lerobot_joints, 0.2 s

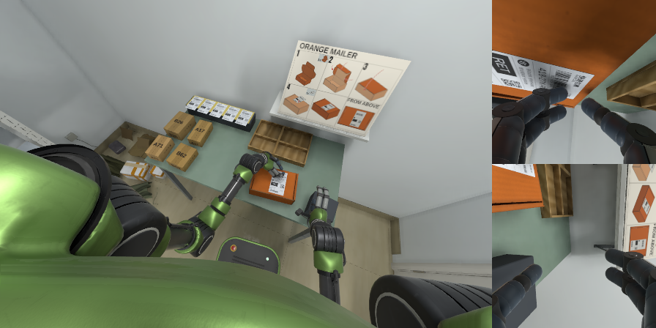R joints -9 -39 140 -8 -69 12, 405 -211 1010, 95 -5 -30, 30 0 96, 70, tips 0 -45 145, 12 42 147, -12 43 147. L joints -19 1 99 14 -45 -139, 538 -48 918, 11 -70 -71, 98 17 -2, 15, tips 0 17 146, 12 -15 146, -12 -15 147. Torso joints 690. Base. Camera 94 18 1680, 49 14 -86, 27 -96 0
{"right_j1.pos": -9.1, "right_j2.pos": -39.2, "right_j3.pos": 139.7, "right_j4.pos": -7.6, "right_j5.pos": -68.6, "right_j6.pos": 12.4, "right_grip.pos": 56, "right_thumb_x.pos": 0.0, "right_thumb_y.pos": -44.6, "right_thumb_z.pos": 145.3, "right_index_x.pos": 11.5, "right_index_y.pos": 42.5, "right_index_z.pos": 146.7, "right_middle_x.pos": -11.5, "right_middle_y.pos": 42.8, "right_middle_z.pos": 146.7, "left_j1.pos": -18.8, "left_j2.pos": 0.6, "left_j3.pos": 98.8, "left_j4.pos": 14.1, "left_j5.pos": -44.6, "left_j6.pos": -138.6, "left_grip.pos": 12, "left_thumb_x.pos": 0.0, "left_thumb_y.pos": 16.8, "left_thumb_z.pos": 145.7, "left_index_x.pos": 11.5, "left_index_y.pos": -15.4, "left_index_z.pos": 146.4, "left_middle_x.pos": -11.5, "left_middle_y.pos": -15.3, "left_middle_z.pos": 146.7, "t1.pos": 690.5, "forward.pos": 0.0, "left.pos": 0.0, "turn_left.pos": 0.0}

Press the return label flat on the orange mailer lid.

{"right_j1.pos": -8.9, "right_j2.pos": -39.1, "right_j3.pos": 139.7, "right_j4.pos": -7.6, "right_j5.pos": -68.6, "right_j6.pos": 12.3, "right_grip.pos": 56, "right_thumb_x.pos": 0.0, "right_thumb_y.pos": -44.3, "right_thumb_z.pos": 145.3, "right_index_x.pos": 11.5, "right_index_y.pos": 42.8, "right_index_z.pos": 146.7, "right_middle_x.pos": -11.5, "right_middle_y.pos": 43.1, "right_middle_z.pos": 146.8, "left_j1.pos": -18.7, "left_j2.pos": 0.5, "left_j3.pos": 98.6, "left_j4.pos": 14.0, "left_j5.pos": -44.4, "left_j6.pos": -138.9, "left_grip.pos": 12, "left_thumb_x.pos": 0.0, "left_thumb_y.pos": 17.1, "left_thumb_z.pos": 145.2, "left_index_x.pos": 11.5, "left_index_y.pos": -16.2, "left_index_z.pos": 147.1, "left_middle_x.pos": -11.5, "left_middle_y.pos": -15.7, "left_middle_z.pos": 146.8, "t1.pos": 690.1, "forward.pos": 0.0, "left.pos": 0.1, "turn_left.pos": 0.0}
